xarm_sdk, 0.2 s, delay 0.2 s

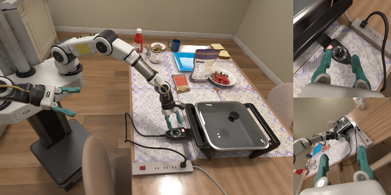R 430 -4 346, 63 70 -34, 60 -71 -37, 72. L 674 334 112, 63 -11 -77, -30 -95 -11, 47. Camera 834 -165 773, -40 58 -71, 76 64 9
right.set_servo_cartesian([430.4, -3.7, 346.0, -133.0, -60.0, -2.8])
right.set_gripper_position(850)
left.set_servo_cartesian([673.8, 334.3, 111.5, -171.8, -38.7, -22.6])
left.set_gripper_position(557)

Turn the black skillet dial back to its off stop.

right.set_servo_cartesian([430.1, -3.9, 345.9, -132.8, -60.0, -3.0])
left.set_servo_cartesian([677.1, 334.5, 106.1, -170.5, -37.9, -22.7])
